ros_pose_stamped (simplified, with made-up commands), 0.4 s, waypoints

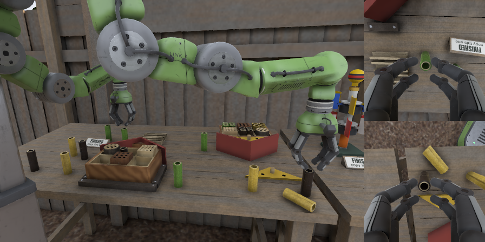R 467 -513 106, 0 0 -100, -40 92 0, 22, tips 18 -19 147, 18 19 146, -18 19 146, -18 -19 146. L 469 238 114, 0 0 -100, -40 91 0, 22, tips 19 19 147, 18 -19 146, -18 -19 146, -18 19 147. Base. Camera -198 -526 404, 80 53 -29, 55 -84 -2
right_pose: {position: {x: 0.4668, y: -0.5134, z: 0.1058}, orientation: {x: -0.206, y: 0.979, z: 0.001, w: 0.000}}
right_gripper: {position: 0.0220}
right_thumb: {thumb_x: 0.0184, thumb_y: -0.0191, thumb_z: 0.1467}
right_index: {index_x: 0.0184, index_y: 0.0188, index_z: 0.1465}
right_middle: {middle_x: -0.0184, middle_y: 0.0185, middle_z: 0.1464}
right_ring: {ring_x: -0.0184, ring_y: -0.0186, ring_z: 0.1463}
left_pose: {position: {x: 0.4688, y: 0.2382, z: 0.1136}, orientation: {x: 0.207, y: -0.978, z: 0.002, w: 0.003}}
left_gripper: {position: 0.0217}
left_thumb: {thumb_x: 0.0186, thumb_y: 0.0188, thumb_z: 0.1466}
left_index: {index_x: 0.0184, index_y: -0.0189, index_z: 0.1462}
left_middle: {middle_x: -0.0184, middle_y: -0.0188, middle_z: 0.1464}
left_ring: {ring_x: -0.0184, ring_y: 0.0188, ring_z: 0.1466}
base: {forward: 0.0000, left: 0.0000, turn_left: 0.000}

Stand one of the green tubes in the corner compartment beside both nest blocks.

right_pose: {position: {x: 0.4665, y: -0.5136, z: 0.1058}, orientation: {x: -0.206, y: 0.979, z: 0.001, w: 0.000}}
right_gripper: {position: 0.0223}
right_thumb: {thumb_x: 0.0184, thumb_y: -0.0192, thumb_z: 0.1467}
right_index: {index_x: 0.0184, index_y: 0.0191, index_z: 0.1465}
right_middle: {middle_x: -0.0184, middle_y: 0.0187, middle_z: 0.1463}
right_ring: {ring_x: -0.0184, ring_y: -0.0189, ring_z: 0.1464}
left_pose: {position: {x: 0.4723, y: 0.2433, z: 0.1051}, orientation: {x: 0.207, y: -0.978, z: 0.001, w: 0.000}}
left_gripper: {position: 0.0221}
left_thumb: {thumb_x: 0.0186, thumb_y: 0.0189, thumb_z: 0.1465}
left_index: {index_x: 0.0184, index_y: -0.0188, index_z: 0.1462}
left_middle: {middle_x: -0.0184, middle_y: -0.0189, middle_z: 0.1464}
left_ring: {ring_x: -0.0184, ring_y: 0.0189, ring_z: 0.1466}
